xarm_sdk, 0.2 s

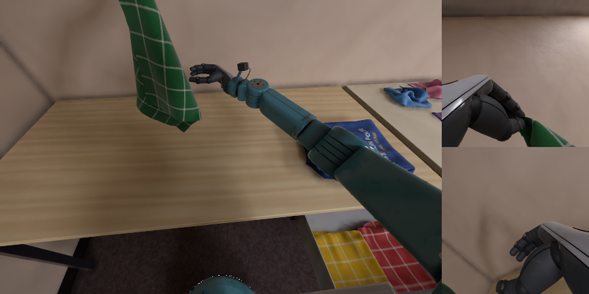R 719 27 1067, 4 100 0, 100 -4 0, 45, tips 15 17 124, 21 77 126, 4 77 126. L 619 122 1381, 57 -58 -57, -40 41 -82, 0, tips 13 -42 123, 19 -54 125, 4 -53 124. Base. Head -6 49. Camera 158 -8 1330, 66 -7 -75, -10 -99 0
right.set_servo_cartesian([718.5, 27.0, 1067.0, 65.6, -89.9, -157.9])
right.set_gripper_position(402)
right.move_thumb(15.2, 16.6, 124.3)
right.move_index(21.2, 76.7, 125.6)
right.move_middle(4.1, 77.2, 125.7)
left.set_servo_cartesian([618.7, 122.4, 1380.6, -125.0, -0.2, -135.4])
left.set_gripper_position(0)
left.move_thumb(13.1, -42.2, 122.5)
left.move_index(19.5, -54.1, 124.9)
left.move_middle(4.5, -52.7, 124.1)
base.move(0.0, 0.0, 0.0)
head.move(-5.7, 48.7)

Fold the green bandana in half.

right.set_gripper_position(401)
right.move_thumb(15.1, 16.8, 124.3)
right.move_index(21.2, 77.2, 125.6)
right.move_middle(4.0, 77.1, 125.7)
left.set_servo_cartesian([618.6, 122.4, 1380.7, -125.0, -0.2, -135.4])
left.move_thumb(18.2, -64.2, 112.5)
left.move_index(19.6, -37.2, 116.9)
left.move_middle(4.8, -45.9, 120.8)
base.move(-0.2, -0.1, 0.0)
